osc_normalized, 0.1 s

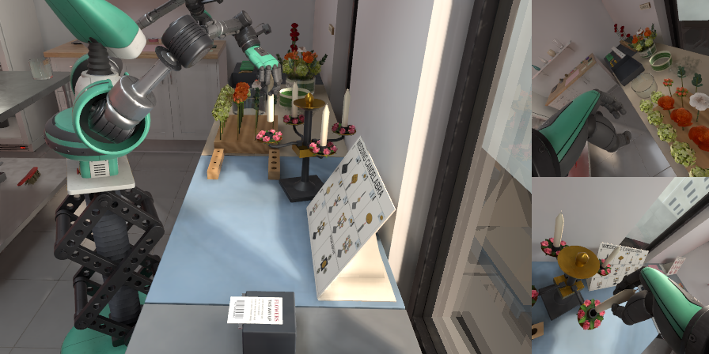R 506 -165 375, 4 -5 -100, 38 -92 6, 12, tips 15 33 124, 24 61 126, 6 58 124, -10 43 56, -22 42 51. L 479 411 439, 8 4 -100, -50 -86 -7, 33, tips 15 -23 124, 24 -71 126, 6 -71 125, -10 -40 66, -21 -39 60. Base. Camera -10 -1339 743, 35 81 -46, 92 -39 1

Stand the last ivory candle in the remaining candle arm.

[-0.014, 0.002, -0.052, 0.000, -0.006, 0.000, 1.00, 0.000, 0.000, 0.000, 0.000, 0.000, 0.000, 0.000, 0.000, 0.000, 0.000, 0.000, 0.000, 0.000, 0.000, 0.000, 0.000, 0.000, 0.000, 0.000, 0.000, 0.000, 0.33, 0.000, 0.000, 0.000, 0.000, 0.000, 0.000, 0.000, 0.000, 0.000, 0.000, 0.000, 0.000, 0.000, 0.000, 0.000, 0.000, 0.000, 0.000]
